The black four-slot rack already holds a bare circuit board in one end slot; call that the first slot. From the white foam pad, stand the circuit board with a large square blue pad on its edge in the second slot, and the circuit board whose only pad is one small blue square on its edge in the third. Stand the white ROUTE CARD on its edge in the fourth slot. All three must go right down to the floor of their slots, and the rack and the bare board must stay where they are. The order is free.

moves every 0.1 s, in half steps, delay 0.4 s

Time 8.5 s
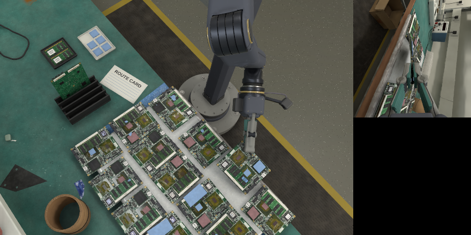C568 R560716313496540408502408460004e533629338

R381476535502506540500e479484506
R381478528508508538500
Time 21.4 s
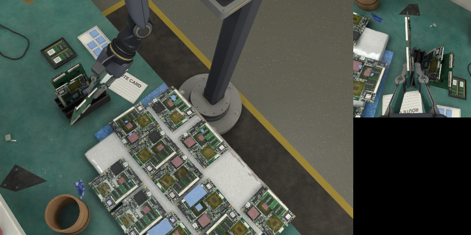C568 R459706348448578464425478562007e490590391

R487512526498508491500
R490510516
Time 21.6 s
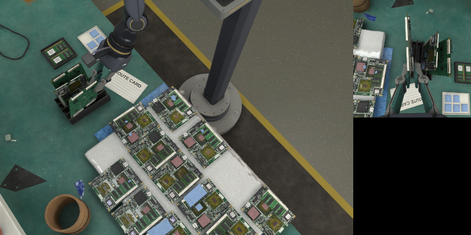C568 R460705352453582468430488571007e490588393

R494504508
hold
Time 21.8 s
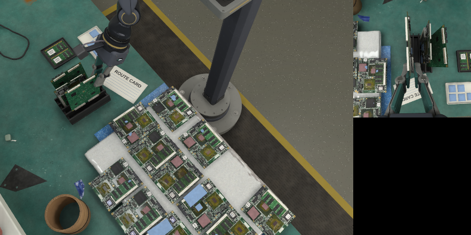C568 R459706355459586470437497578007e490587397

R500500500
hold
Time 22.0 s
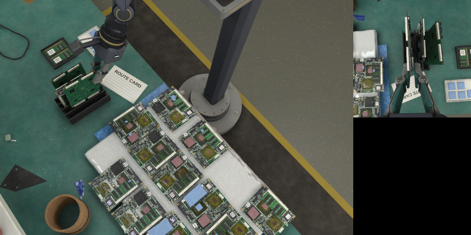C568 R458707358460587470439499579007e488588400

hold
R499504498502502496500
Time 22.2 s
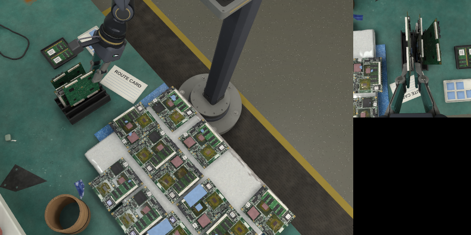C568 R457707359460587470439499579007e488588401

R497508500504502492500
R497510500503500495500
R500510500
R500510500
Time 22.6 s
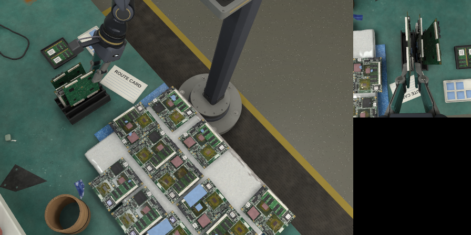C568 R457707359460587470439499579007e488588401

R500512500
R500512500
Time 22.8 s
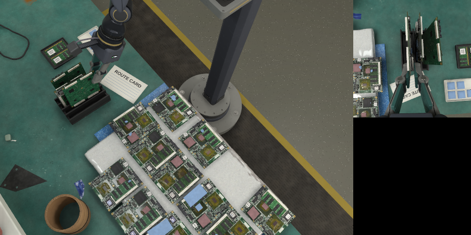C568 R457708358462588472439499580007e488588399

R500510500
R500510500
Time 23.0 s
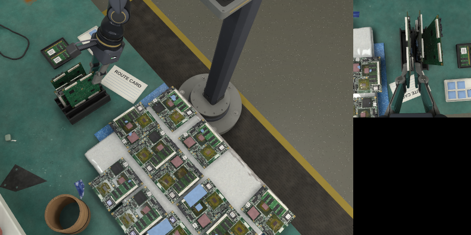C568 R457710358463589473439499579007e487589398

R500510500
R500510500
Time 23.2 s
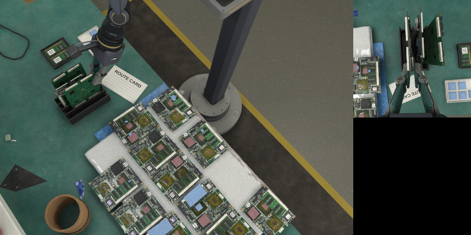C568 R457711358463589473439499579007e486590398

R500510500
R500510500
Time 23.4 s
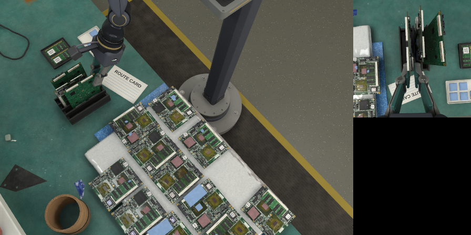C568 R457713358463589473439499579007e485592398

R500510500
R500510500
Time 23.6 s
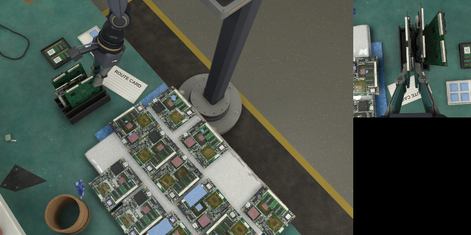C568 R457713358463589473439499579007e484592398

R500500500
hold
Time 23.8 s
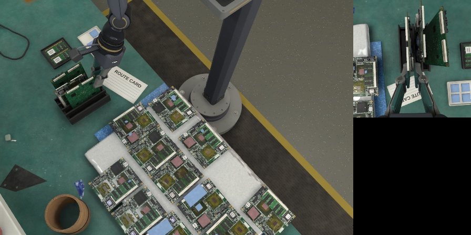C568 R457715358463589473439499580007e483594398

R500500500
hold
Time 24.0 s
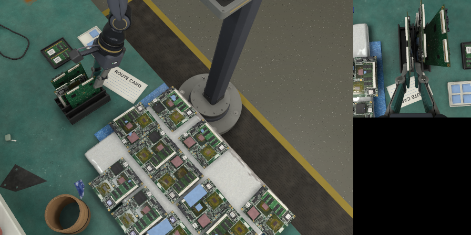C568 R457715358463589472439499579007e483594398

hold
hold
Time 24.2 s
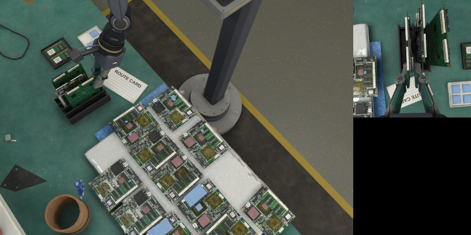C568 R457715358463589472439499580007e483594398

R500500500502500499510
R500500500502500499507
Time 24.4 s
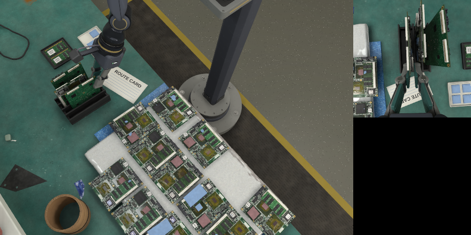C568 R457715358463589472439499580007e483594398

hold
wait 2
R500500500
